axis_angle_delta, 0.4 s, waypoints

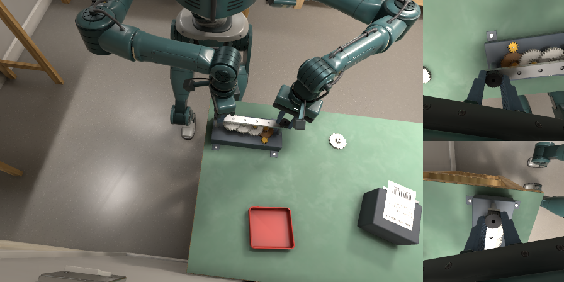R 436 33 108, 0 0 -100, -97 -25 0, 26. L 451 230 109, 1 0 -100, -42 -91 0, 26. Base. Camera 815 -4 735, -42 3 -91, -4 100 5

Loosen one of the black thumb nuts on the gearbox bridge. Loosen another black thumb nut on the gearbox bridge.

right position: -0.1 -0.1 -0.1; rotation: -0.01 0.00 1.00 50.5; gripper: 0.0
left position: 0.1 0.0 0.0; rotation: -0.01 0.00 1.00 49.3; gripper: 0.1
base: 0.0 0.0 0.0
